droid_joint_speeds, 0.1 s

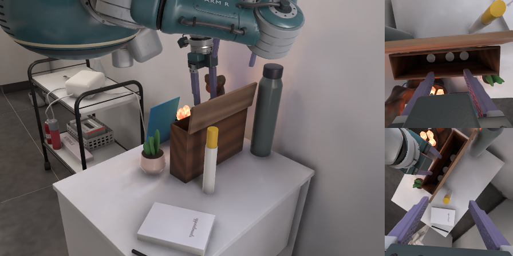R joints 73 43 -52 112 -89 109 28, 320 -142 377, 3 18 -98, 61 -78 -12, 80. L joints 88 7 -109 85 87 -63 -1, 341 -23 219, 6 -11 -99, -99 -17 -4, 58. Torso joints 647. Camera -247 -730 622, 54 69 -48, 80 -59 4

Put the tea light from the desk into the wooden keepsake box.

[0.00, 0.00, 0.00, -0.01, 0.00, 0.00, 0.00, 0.00, 0.24, 0.94, -0.13, 1.53, -0.88, 0.30, 0.89, 0.27, 0.000]
